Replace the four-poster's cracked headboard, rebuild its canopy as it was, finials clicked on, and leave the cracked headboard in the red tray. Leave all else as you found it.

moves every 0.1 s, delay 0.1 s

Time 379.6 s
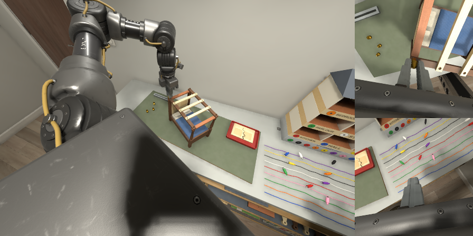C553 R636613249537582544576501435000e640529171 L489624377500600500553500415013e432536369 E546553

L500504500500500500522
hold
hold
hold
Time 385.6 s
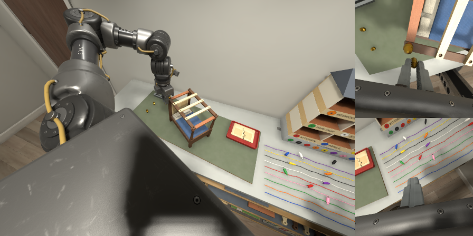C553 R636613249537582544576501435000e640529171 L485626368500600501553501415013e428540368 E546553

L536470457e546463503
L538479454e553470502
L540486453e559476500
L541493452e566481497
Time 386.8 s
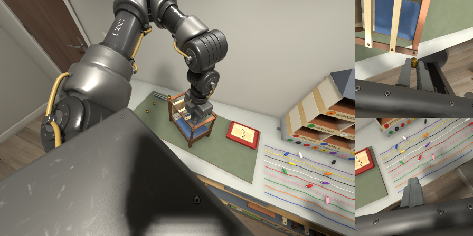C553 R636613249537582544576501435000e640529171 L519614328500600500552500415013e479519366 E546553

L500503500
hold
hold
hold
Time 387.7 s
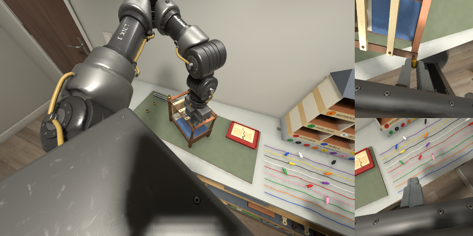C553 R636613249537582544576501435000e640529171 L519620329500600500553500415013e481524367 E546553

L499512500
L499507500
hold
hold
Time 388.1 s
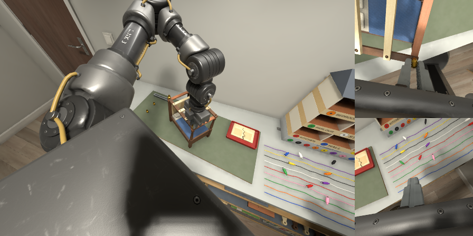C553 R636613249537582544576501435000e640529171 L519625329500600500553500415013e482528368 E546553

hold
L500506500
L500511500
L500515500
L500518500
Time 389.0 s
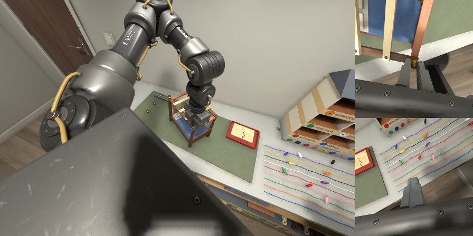C553 R636613249537582544576501435000e641530172 L519626329501600501552501415013e483529370 E546553

hold
L499512501
L499506501e501501500
L499500501e500496499
L499495500
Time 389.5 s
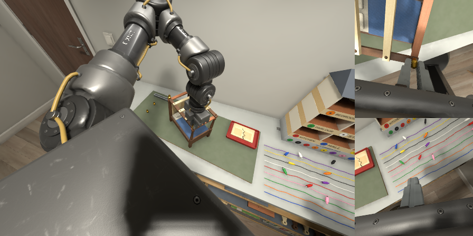C553 R636613249537582544576501435000e640529172 L519625329500600501553501415013e482529369 E546553

L500494500
hold
hold
hold
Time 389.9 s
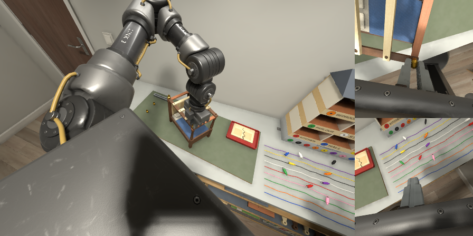C553 R636613249537582544576501435000e640529171 L519624328500600500553500415013e482527368 E546553

L500499500
hold
L499502500
L499504500500500500522
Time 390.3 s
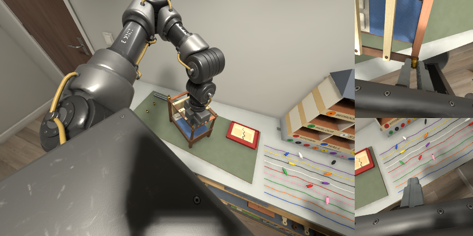C553 R636613249537582544576501435000e640529171 L519624328500600500553500415013e482527368 E546553

hold
hold
hold
hold
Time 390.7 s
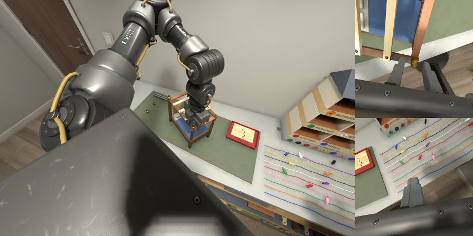C553 R636613249537582544576501435000e640529171 L519625329500600500553500415035e482528368 E546553

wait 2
L500496500
L500491500
L500485500
L498482501
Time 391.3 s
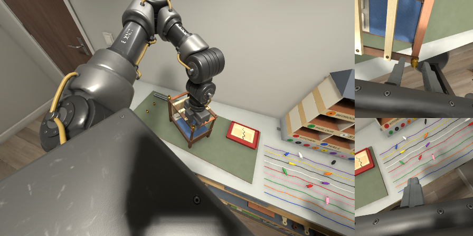C553 R636613249537582544576501435000e640529171 L519624329500600500553500415035e481527368 E546553

L490479509
L479480519
L467490531e445498506
L458504537e438510507
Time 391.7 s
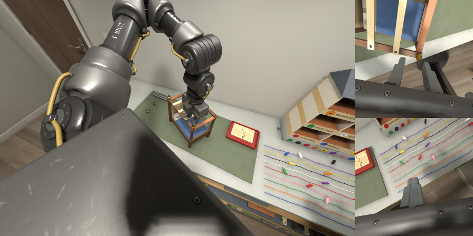C553 R636614249537582544576501435000e640530171 L515616332500600500553500415035e472522368 E546553

L456517539
L458525538
L461530537
L462532536
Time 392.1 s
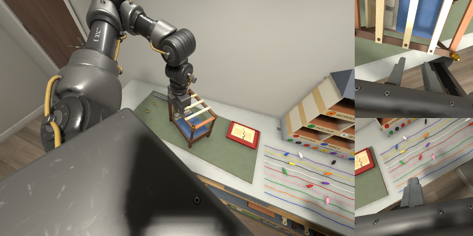C553 R636613249537582544576501435000e641529171 L500620346500600499553499415035e449529371 E546553

L462533535
L461534535501499500500e457525491
L461534536e460522490
L462533536e462524488
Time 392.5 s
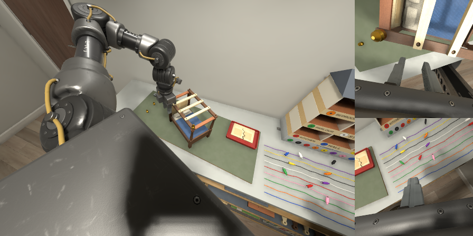C553 R636613249537582544576501435000e640529171 L487631358500600499553499415035e430540369 E546553

L462533535e466525488
L462534535e471525489
L462532535e478518489
Re501501501 L462533535e482516491
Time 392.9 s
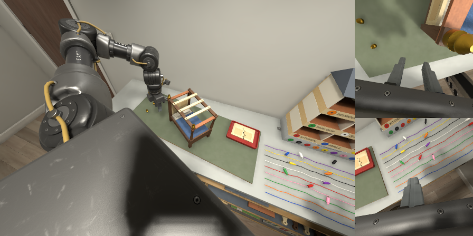C553 R636612249537582544576501435000e640529171 L470646373500600499553499415035e417549364 E546553

L462533535e488515493
L462533536501500500500
L464534534
L468533531
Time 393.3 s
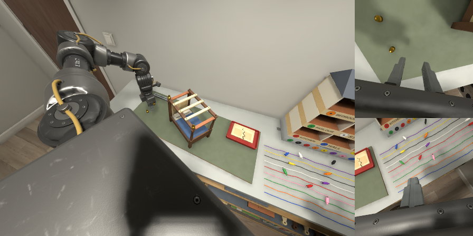C553 R636613249537582544576501435000e640530171 L455659387500600499553500415035e412555361 E546553

L476528523
L486521514
L495512506
hold
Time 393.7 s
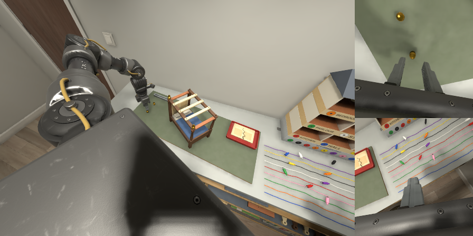C553 R636613249537582544576501435000e640530171 L444670396500600500553500415035e414559362 E546553

hold
hold
hold
L500508500
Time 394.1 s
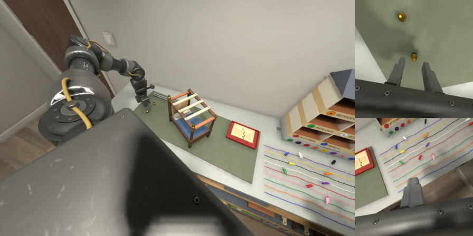C553 R636613249537582544576501435000e640530171 L444671397500600500553500415035e415560363 E546553

L501516499
L501520499
L500517499
L500511500
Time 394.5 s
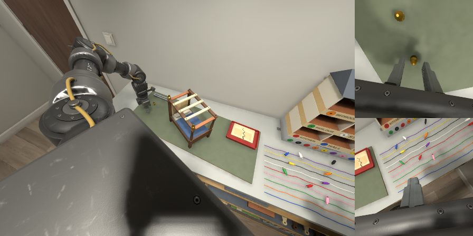C553 R636613249537582544576501435000e640530171 L445677397500600500553500415035e417562364 E546553

hold
hold
L500499500500500500465
hold
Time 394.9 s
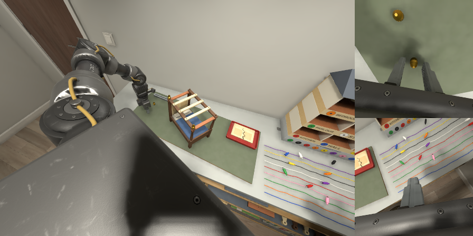C553 R636613249537582544576501435000e640530171 L445679396500600500553500415035e418563364 E546553

L500500500
hold
hold
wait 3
L500498500
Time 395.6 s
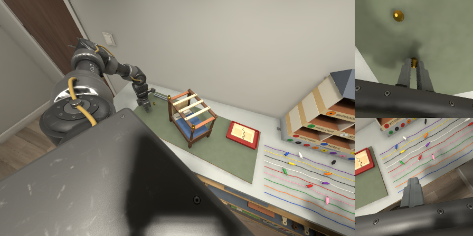C553 R636613249537582544576501435000e640530171 L444679397500600500553500415013e418563364 E546553

L500494499
L504485497
L508476494
L518465488
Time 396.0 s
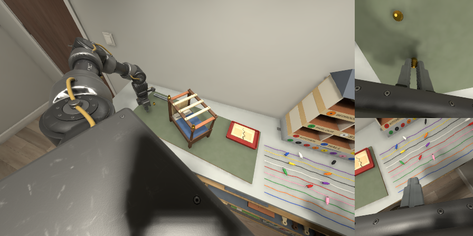C553 R636613249537582544576501435000e640530171 L445675396500600500553500415013e417562364 E546553

L526458481
L531453477
L532453476
L532453476
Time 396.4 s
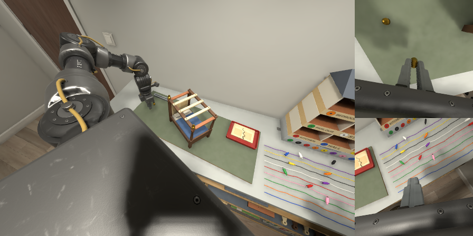C553 R636613249537582544576501435000e640530171 L455659389500600501553501415013e412557362 E546553

L533453476
L533453475
L533453475
L534453475e519480509
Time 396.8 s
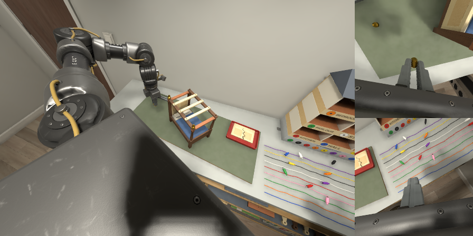C553 R636613249537582544576501435000e640530171 L467641380500600501553501415013e413552362 E546553

L534454476e524470510
L537456475e530464511
L539458475e537457509
L545465475e545456509
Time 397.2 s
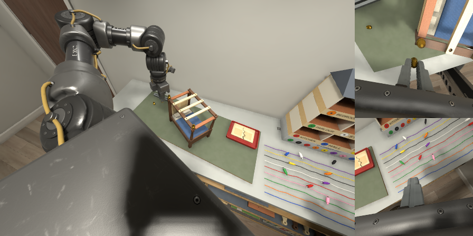C553 R636613249537582544576501435000e640530171 L481624370500600501553501415013e421542366 E546553

L549472476e552457507
L554481478e558467506
L557488479
L559495481
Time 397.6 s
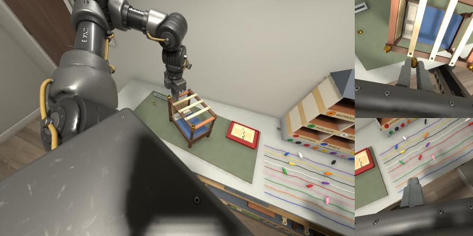C553 R636613249537582544576501435000e640530171 L500614362499600501553501415013e440527369 E546553

L559498482
L560500482
L560500481e563493492
L559500482
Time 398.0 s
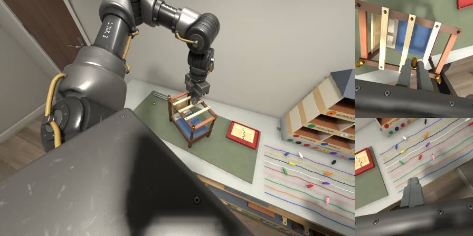C553 R636613249537582544576501435000e640530171 L523613355499600500553500415013e465522369 E546553

L557499482
L548500485
L538500489500501499500
L523502493
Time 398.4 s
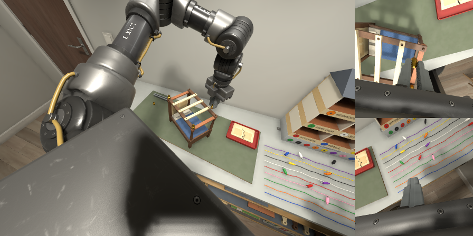C553 R636613249537582544576501435000e640530171 L543613348499600500553501415013e487521364 E546553

L514504496
L505507498
L501508500
hold
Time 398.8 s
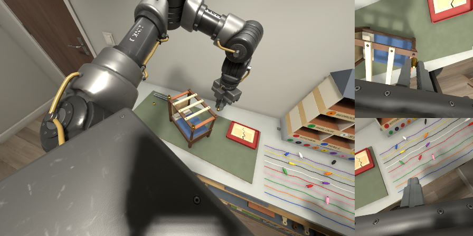C553 R636613249537582544576501435000e640530171 L549615347500600500553500415013e494523362 E546553

L500502501
L500500500
hold
hold
L499506499500500501500
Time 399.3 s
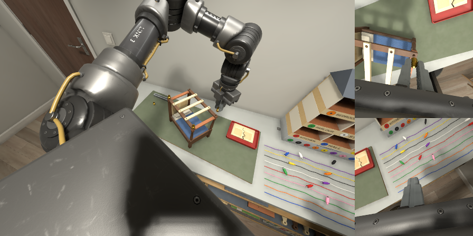C553 R636613249537582544576501435000e640530171 L549616347500600500553500415013e494524363 E546553

L498513499
L498518498
L499517499
L499514499
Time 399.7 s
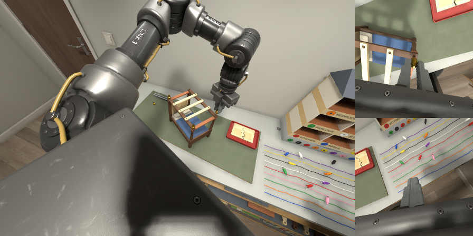C553 R636613249537582544576501435000e640530171 L548620347499600500553501415013e495526363 E546553

L500512500
hold
L500503500
hold
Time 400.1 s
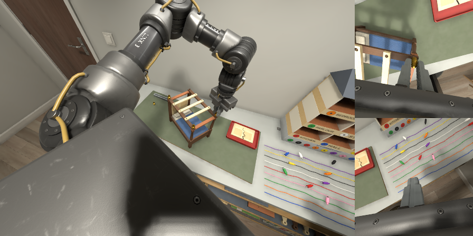C553 R636613249537582544576501435000e640530171 L548624346499600500553500415013e496529363 E546553

hold
L500506500
L500511500e503504500
L499516500
L499520500
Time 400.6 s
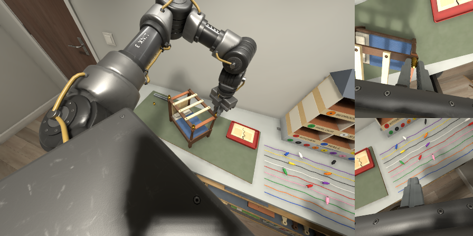C553 R636613249537582544576501435000e641530171 L549625347499600500553501415013e497530364 E546553

L499519500
hold
hold
L498512500
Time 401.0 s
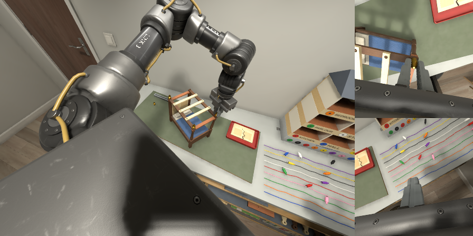C553 R636613249537582544576501435000e641530172 L549626348500600501553501415013e497530365 E546553

L498506500
L499500500
L499495499
L499494499
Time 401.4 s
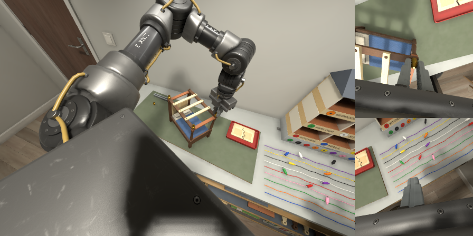C553 R636613249537582544576501435000e640530171 L548625346500600500553500415013e496529363 E546553

hold
hold
hold
hold
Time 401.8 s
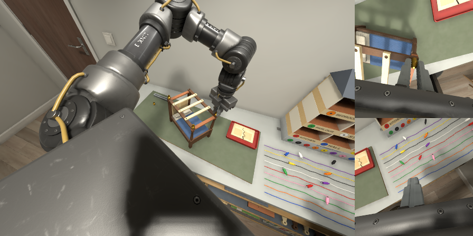C553 R636613249537582544576501435000e640530171 L548624346499600500553500415013e496529363 E546553

L501501500
L500503500500500500522
hold
hold
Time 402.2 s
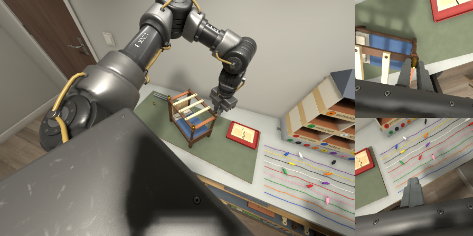C553 R636613249537582544576501435000e640530171 L548625346499600500553500415013e496529363 E546553

hold
hold
L500501500
hold
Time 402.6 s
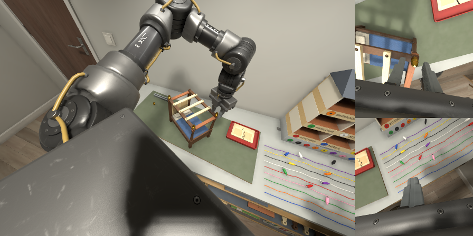C553 R636613249537582544576501435000e640530171 L548625346499600500553500415035e496529363 E546553

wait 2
L500496500
L500492500
L500486500
L497483501
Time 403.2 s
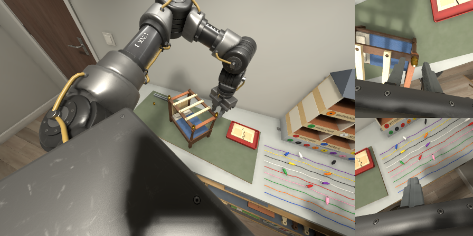C553 R636613249537582544576501435000e640530171 L548624346499600500553500415035e496529363 E546553

L488481508
L476483518
L462487529e458490511
L453493535e451494512
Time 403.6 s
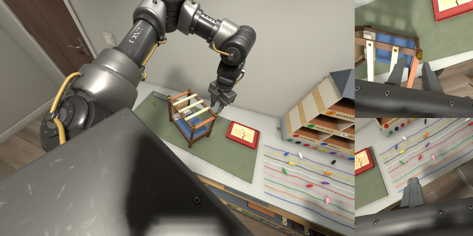C553 R636613249537582544576501435000e640530171 L544617349499600500553500415035e490525365 E546553

L449496537e445498512
L449497537e445502510
L451497537e447503507
L451496537e448504504
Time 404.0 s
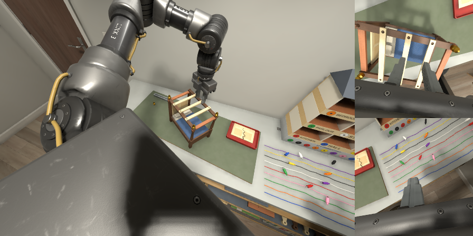C553 R636613249537582544576501435000e641530171 L526615363499600500553500415035e470523369 E546553

L451497537e450504501
L450498537e452505499
L450502537
L452507536
